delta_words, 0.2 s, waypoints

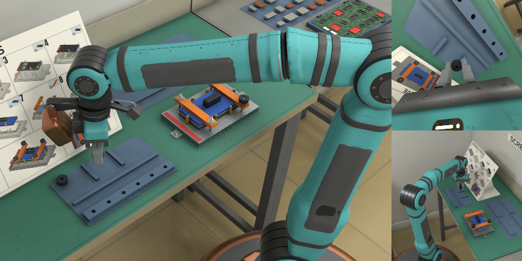R -157 923 900, 0 100 0, 17 0 -99, 23. Camera 984, 4 68 73, 100 -6 0

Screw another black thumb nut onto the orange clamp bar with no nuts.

R right 43 up 10 away 52 ccw 27 close 6
